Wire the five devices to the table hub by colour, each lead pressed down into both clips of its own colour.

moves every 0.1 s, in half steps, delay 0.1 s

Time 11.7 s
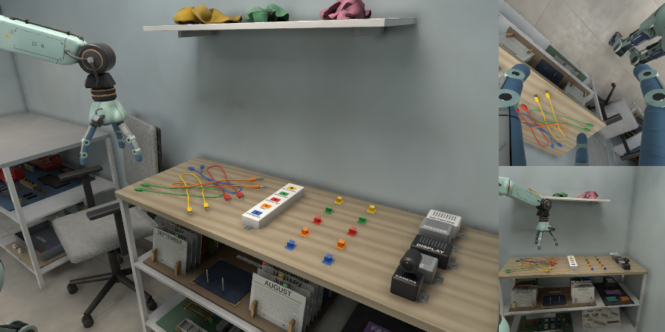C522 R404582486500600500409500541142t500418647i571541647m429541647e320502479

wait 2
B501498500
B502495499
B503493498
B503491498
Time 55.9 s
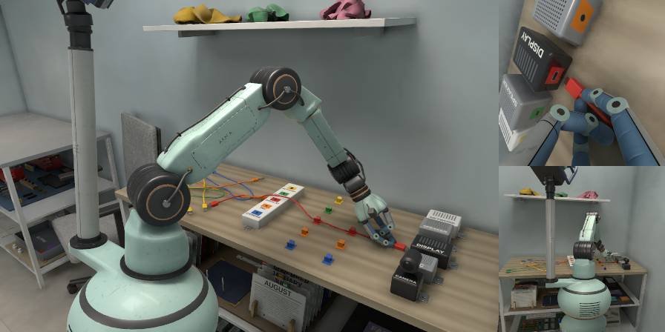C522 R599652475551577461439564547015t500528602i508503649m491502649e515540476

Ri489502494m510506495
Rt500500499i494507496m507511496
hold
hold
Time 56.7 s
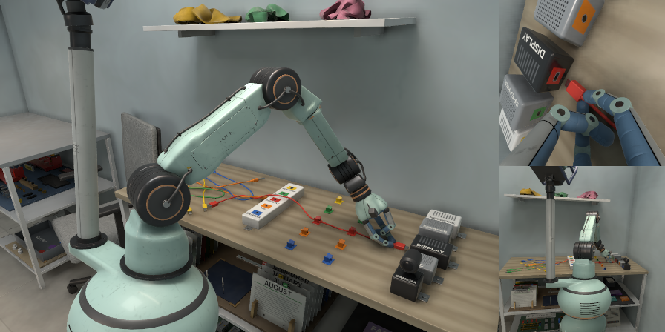C522 R599652475551576461440565547017t500528601i508506648m491507647e515540476

R500466500t500500501i499494498m503494498
R500468500i497487496m505487496
R500480500i496483494m507483494
R500492500t500500499i493487493m509486493
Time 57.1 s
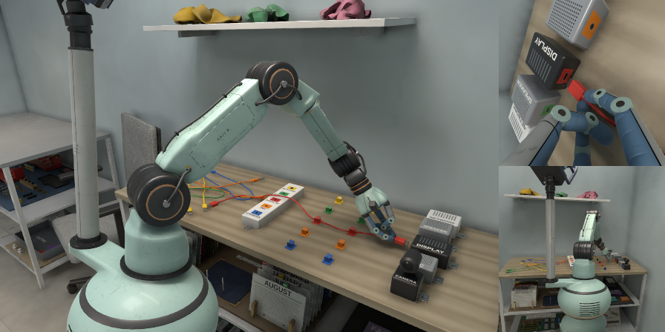C522 R599646475551577461439564547016t500528602i509504647m491504647e512536475

Ri491494495m510494495
Ri488505497m510505497
hold
R490502508503500508500
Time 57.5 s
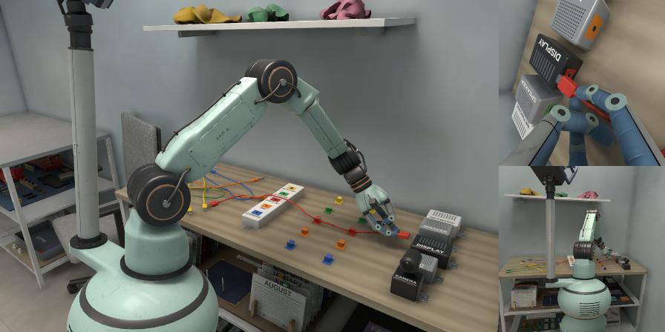C522 R599645475551577461439564547016t500528601i509495645m493495645e512535474

R478502516509498518500
R478508516511498519500
R484516510510498516500
R496520501
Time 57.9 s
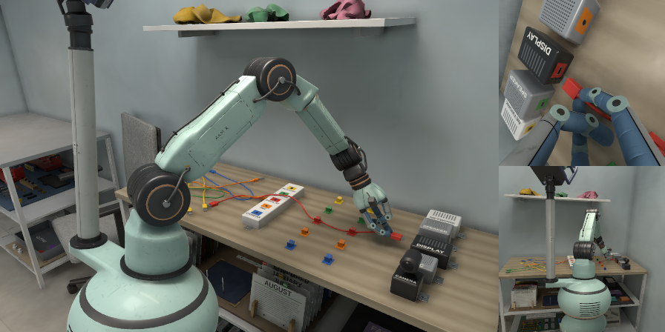C522 R595646478544583465433556549014t500528601i508500647m492500647e511534474

R510516492503500503500
R510510492
hold
hold
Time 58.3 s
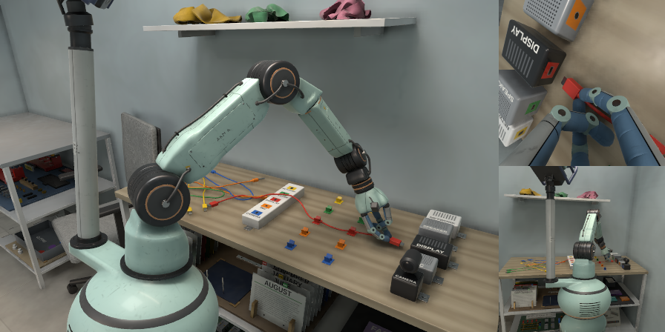C522 R596649477540586468431551551014t500528601i508500647m492500647e513536473

R505498496496500495500
R508498493494500489500
R508498493494500489500
R508496493494500489500
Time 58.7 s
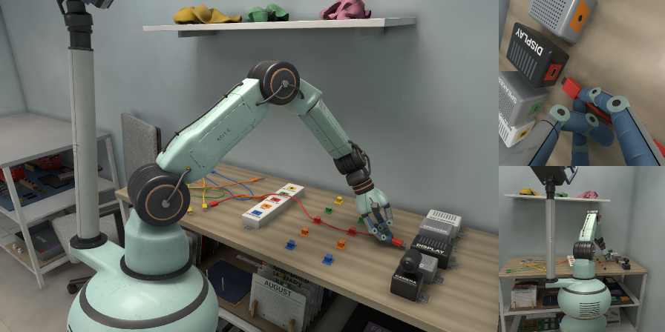C522 R597649476543583466433555549014t500528601i508500647m492500647e513536473

R508498493495500493500
R510500492
R510500492
R509500495
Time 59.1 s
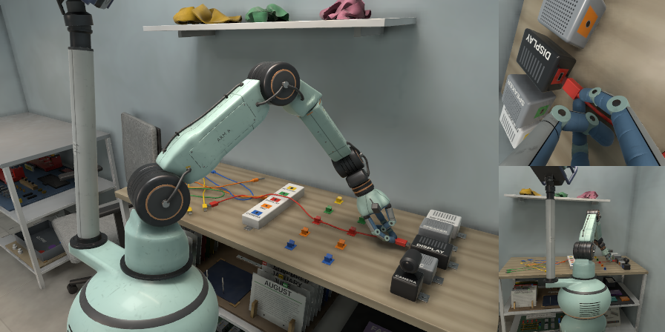C522 R599649475547580464435560548014t500528601i508500647m492500647e514537474

R511498494
R510498492
hold
Rt500500501i498503499m502503499
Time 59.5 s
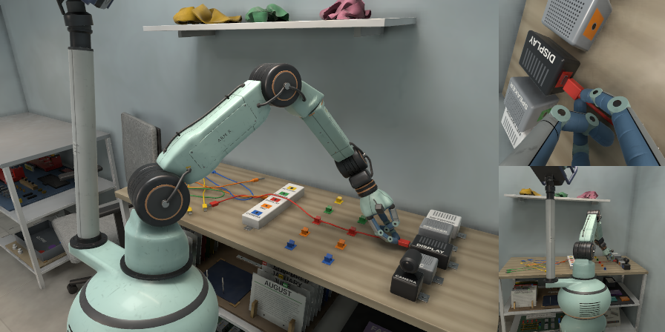C522 R600648473547580464435560548014t500528601i508502647m492502647e514537473

Ri498505499m503504499
Ri497505498m504505498
Ri495502498m506502497
Ri493498497m507498496
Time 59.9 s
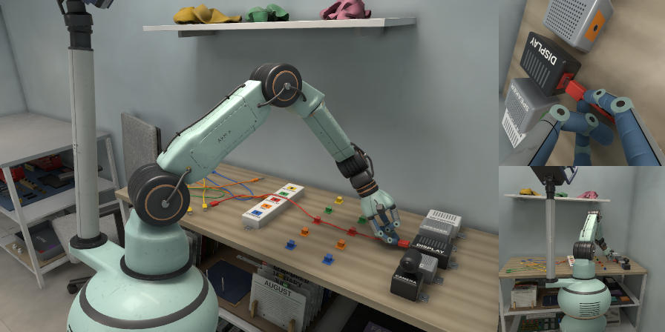C522 R601648473547580464435560548018t500528602i509507647m492507647e515537473

Ri494494498m505494497
hold
hold
hold
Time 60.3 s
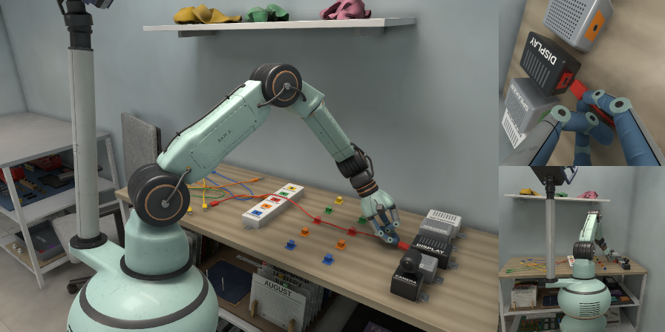C522 R601648473547580464435560548015t500528602i507505647m493505646e515537473

R505500496
R509500495
R509500495i501500500m500501501
R507500495
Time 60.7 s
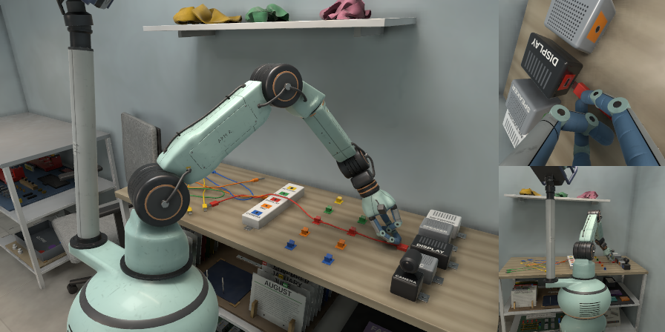C522 R602648472547580464435560548012t500528602i506503647m494503646e515537472

Rm500501501
hold
hold
R490488508499500496500t500500499
